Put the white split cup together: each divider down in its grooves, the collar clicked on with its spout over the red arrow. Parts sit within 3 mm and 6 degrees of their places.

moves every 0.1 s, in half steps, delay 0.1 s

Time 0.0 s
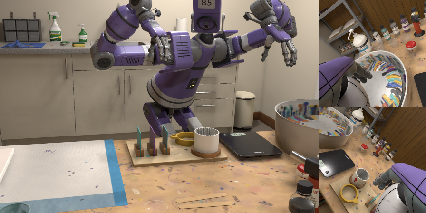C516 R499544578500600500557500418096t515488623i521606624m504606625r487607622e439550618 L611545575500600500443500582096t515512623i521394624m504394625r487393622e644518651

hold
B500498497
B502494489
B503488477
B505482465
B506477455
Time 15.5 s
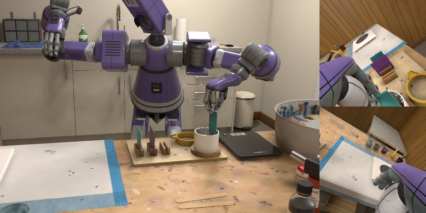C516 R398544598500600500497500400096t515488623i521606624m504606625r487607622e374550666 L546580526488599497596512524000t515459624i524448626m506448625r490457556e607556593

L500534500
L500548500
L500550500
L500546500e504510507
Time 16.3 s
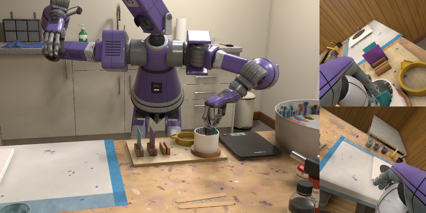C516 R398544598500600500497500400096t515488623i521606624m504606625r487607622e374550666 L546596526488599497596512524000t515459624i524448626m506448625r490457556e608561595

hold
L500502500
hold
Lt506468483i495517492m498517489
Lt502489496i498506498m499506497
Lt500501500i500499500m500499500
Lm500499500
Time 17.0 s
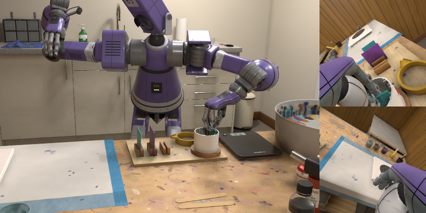C516 R398544598500600500497500400096t515488623i521606624m504606625r487607622e374550666 L546596526488599497596512524000t515461624i524448626m506447625r490457556e608561595

Lt500501500i500498500m500498500
Lt500501500i500498500m500498500
Lt500503500i500497500m500497500
Li499497500
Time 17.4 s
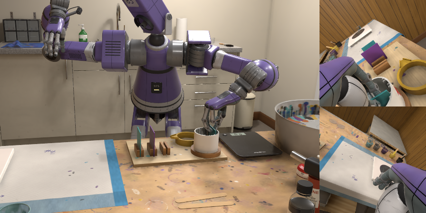C516 R398544598500600500497500400096t515488623i521606624m504606625r487607622e374550666 L546597526489599497596512524003t515463624i524445626m506444625r490457556e608561595

Li499497500r500501501
Lt501500500r500501505
L500496500t500499500r500501505
L500480500t500500501r500501505
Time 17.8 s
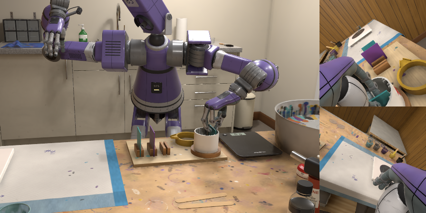C516 R398544598500600500497500400096t515488623i521606624m504606625r487607622e374550666 L546596526488599497596512524007t515464624i523442626m506442625r490458560e608561595

L496462499t500503501i500497500m500497500r500501505
L475458497500500498500t500504500i500496500m500496500r500501505
L448464495501502496500
L419480493501502496500
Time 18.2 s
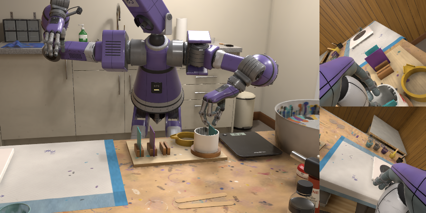C516 R398544598500600500497500400096t515488623i521606624m504606625r487607622e374550666 L541589525490599497597511524013t515467624i523439626m507439625r490459566e605559592

L404494491501502494500e453490447
L397500490501502494500e447490446
L395500490501502494500e441492445
L396500492501502494500e435494447
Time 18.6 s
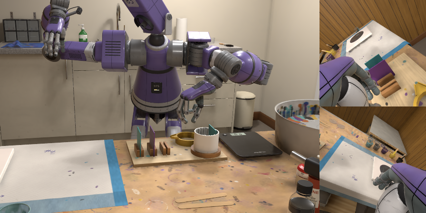C516 R398544598500600500497500400096t515488623i521606624m504606625r487607622e374550666 L520588523494600498597506523015t515468624i523438626m507438625r490459566e595557581

L394502493501502494500e427492447
L400500491501502494500e426490453
L408502492501502496500e427492459
L431510493501502496500e445498473
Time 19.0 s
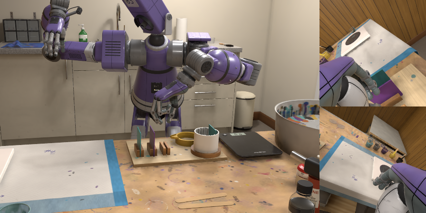C516 R398544598500600500497500400096t515488623i521606624m504606625r487607622e374550666 L500589522499600500598501521015t515468624i523438626m507438625r490459566e580555571

L456518495
L481514498
hold
hold
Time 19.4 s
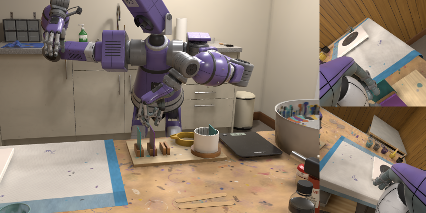C516 R398544598500600500497500400096t515488623i521606624m504606625r487607622e374550666 L494591521500600500598500521015t515468624i523438626m507438625r490459566e575556569

hold
hold
hold
L502500502
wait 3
L500512500
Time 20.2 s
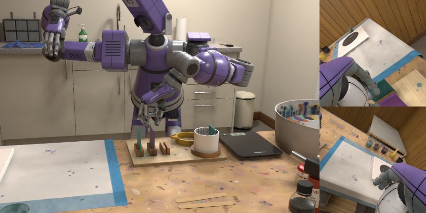C516 R398544598500600500497500400096t515488623i521606624m504606625r487607622e374550666 L494591521500600500598500521015t515468624i523438626m507438625r490459566e575556569

L500524500
L500530500
L500528500
L500516500
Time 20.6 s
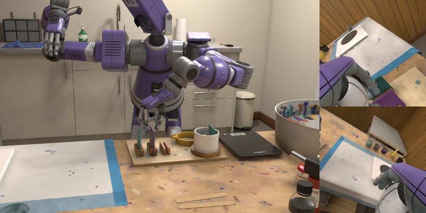C516 R398544598500600500497500400096t515488623i521606624m504606625r487607622e374550666 L494596521500600500598500521015t515468624i523438626m507438625r490459566e575559569

hold
hold
Lt500495500i500507499m500505500
hold
Lt500495500m500506500
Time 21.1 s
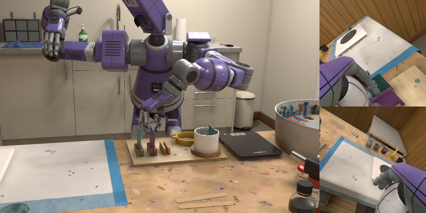C516 R398544598500600500497500400096t515488623i521606624m504606625r487607622e374550666 L494597521500600500598500521007t515465624i523443625m507442626r490459566e575559569

Lt500496500i500505500m500506500
Lt500496500m500506499
Lt500496500i500504500
Lt501491497i499503499m499504498
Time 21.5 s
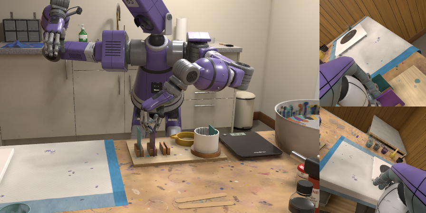C516 R398544598500600500497500400096t515488623i521606624m504606625r487607622e374550666 L494597521500600500598500521000t515462625i524447626m507447626r490459566e575559569

Lt503475488i497511494m499511493r500500497
Lt506461477i495518490m498518488
Lt506460475i495520489m498520487r500500497
Lt506460475i495521489m497521487r500500497
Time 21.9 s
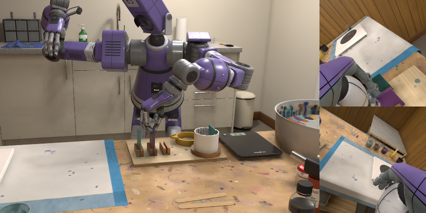C516 R398544598500600500497500400096t515488623i521606624m504606625r487607622e374550666 L494597521500600500598500521000t516459624i525448625m506448625r490459563e575559569

Lr500500497
hold
Lr500500497
hold
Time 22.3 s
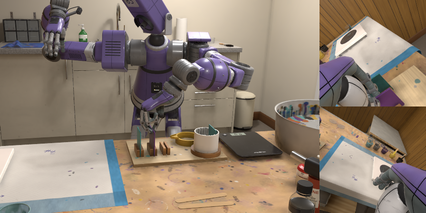C516 R398544598500600500497500400096t515488623i521606624m504606625r487607622e374550666 L494597521500600500598500520000t515459623i522447625m506448625r490459560e575559569

L500490500
L500474500r500499498
L500456500
L500442500
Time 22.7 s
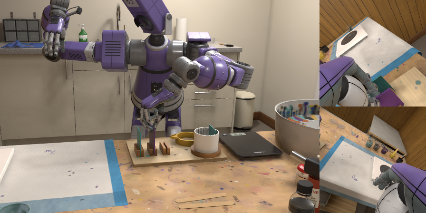C516 R398544598500600500497500400096t515488623i521606624m504606625r487607622e374550666 L494592521500600500598500520000t515459623i522447625m506448625r490458557e575557569

L504430501r500499499e499460496
L511416502e502452498
L533420503e518462508
L564444504500500502500e541480520
